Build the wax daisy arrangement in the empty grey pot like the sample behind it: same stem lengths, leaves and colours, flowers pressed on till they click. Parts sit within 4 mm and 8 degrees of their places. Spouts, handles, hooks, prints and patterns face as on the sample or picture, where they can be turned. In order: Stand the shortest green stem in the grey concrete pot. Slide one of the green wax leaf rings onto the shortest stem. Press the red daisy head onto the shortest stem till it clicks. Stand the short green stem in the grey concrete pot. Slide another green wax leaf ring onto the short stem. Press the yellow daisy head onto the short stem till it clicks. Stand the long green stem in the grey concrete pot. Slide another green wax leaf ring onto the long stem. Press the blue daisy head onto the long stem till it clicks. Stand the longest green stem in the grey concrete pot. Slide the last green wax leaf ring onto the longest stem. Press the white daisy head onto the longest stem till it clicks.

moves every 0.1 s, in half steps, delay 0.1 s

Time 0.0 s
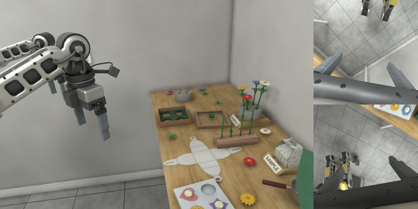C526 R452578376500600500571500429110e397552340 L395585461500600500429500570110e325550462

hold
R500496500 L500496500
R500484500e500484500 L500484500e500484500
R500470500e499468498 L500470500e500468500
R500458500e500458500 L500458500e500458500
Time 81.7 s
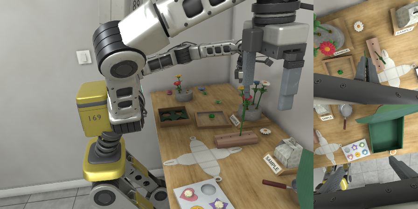C526 R548548348500600500515500401110e482522352 L587605476509599495462498408004e526565525

L465480601500478504500
L465488603500478504500
L465494603500478504500
L465498601500478504500
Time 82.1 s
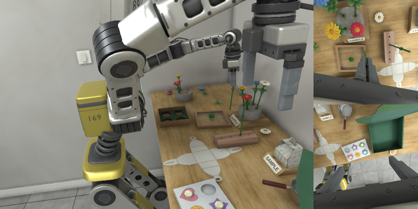C526 R548548348500600500515500401110e482522352 L579601498507600496478498403004e518564544

L465498601500478504500e451500570
L465500603500478504500
L465500603500478504500
L464502604500478504500
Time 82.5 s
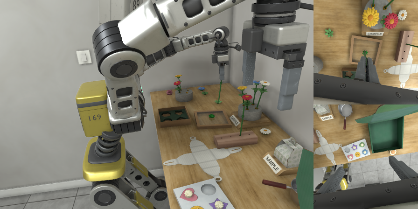C526 R548548348500600500515500401110e482522352 L571601521504600497495497400004e507565558

L465500603500478504500
L465500601500478504500
L465500601502478504500
L464500604502478504500
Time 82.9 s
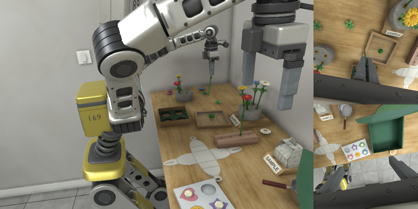C526 R548548348500600500515500401110e482522352 L563601543502600497512496401004e496567568

L465502603500478504500
L465506603500478504500
L465510603502478504500
L465514601502478504500
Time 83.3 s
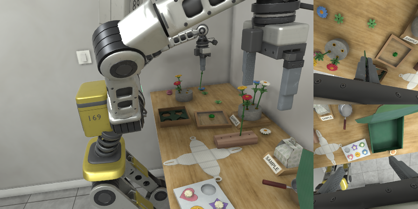C526 R548548348500600500515500401110e482522352 L556602566500600497528497404004e486570573

L466518601502478504500
L467524598502478504500e474504511
L469524592501478502500e475502508
L476518571501484502500
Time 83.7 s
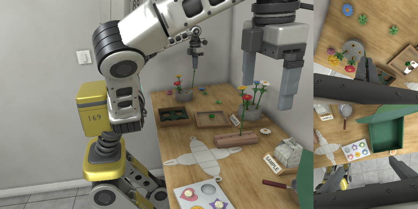C526 R548548348500600500515500401110e482522352 L548607588497600497544499410004e481571576

L484512547503490501500
L493506522
hold
L500500500
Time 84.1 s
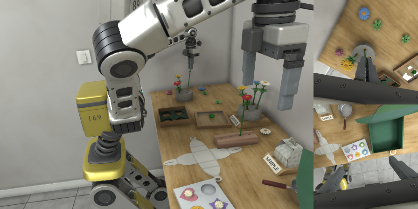C526 R548548348500600500515500401110e482522352 L545609597497600498550500413004e480571576

hold
L500502500
L500510496
L499518494
L498520496
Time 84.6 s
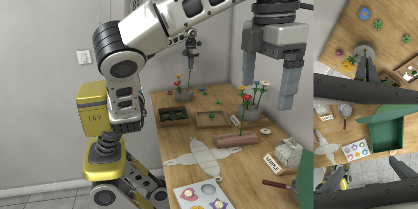C526 R548548348500600500515500401110e482522352 L545610596497600498550500413004e479572577

L499518498
L497516499
L497516499
L496522497
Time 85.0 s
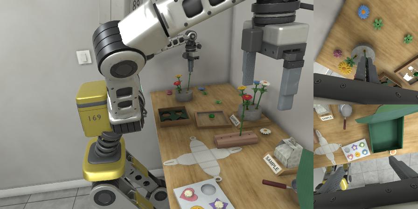C526 R548548348500600500515500401110e482522352 L544614596497600498550500413004e478574577

L495532496
L494534496
L496528497
L497520499
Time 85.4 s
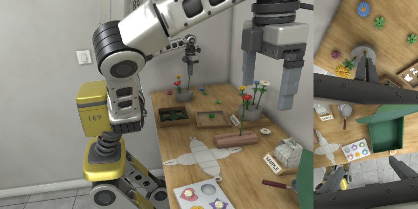C526 R548548348500600500515500401110e482522352 L543621595497600498550500413004e476576578

L497514499
hold
hold
hold
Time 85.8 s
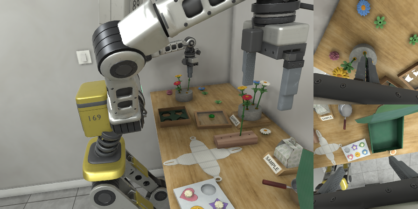C526 R548548348500600500515500401110e482522352 L543622595498600499550500413004e475576578

L500506500500500500518
hold
hold
hold
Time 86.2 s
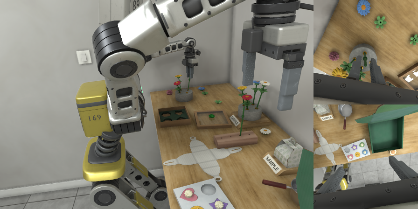C526 R548548348500600500515500401110e482523352 L543623595497600499550500413022e475576578

L501488502
L504472503
L514460511502494499500
L530456527504486498500
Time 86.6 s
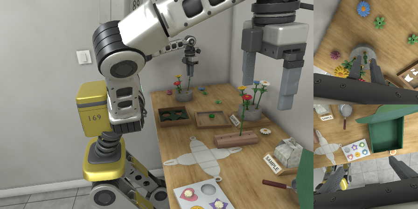C526 R548548348500600500515500401110e482522352 L544618596498600499551500414022e477575578

L547480543507474496527
L561524552511460495500
L563564540512452492500
L557586511513452491500
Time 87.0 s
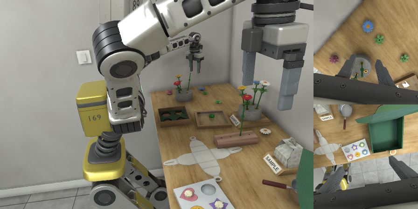C526 R548548348500600500515500401110e482522352 L556621605501600505572502431049e490575572

L550594488512452489500
L549596477511454487500
L541582479509462491500
L528558484506474495500
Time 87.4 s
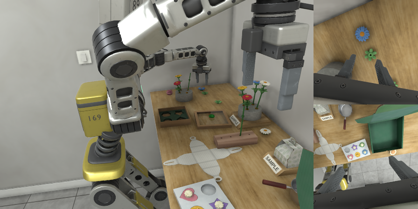C526 R548548348500600500515500401110e482522352 L566641601505599514591501458049e496582569

L515532490504484495500
hold
L502502499
hold
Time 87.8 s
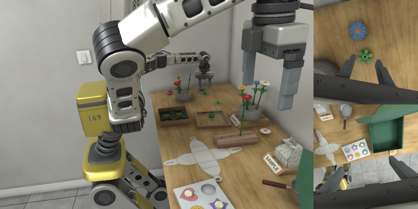C526 R548548348500600500515500401110e482522352 L568645600506598516594500465049e497584568

hold
L498510501
L498522501
L498536501
L500542500
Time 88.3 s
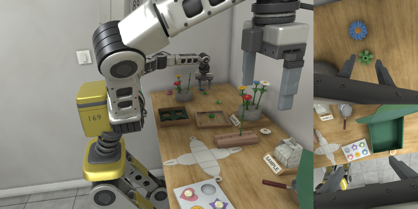C526 R548548348500600500515500401110e482522352 L568649600506598516594500465049e497586568

L500538500500498500500
L502526499500498500497
L501514497
L500504500500500500497
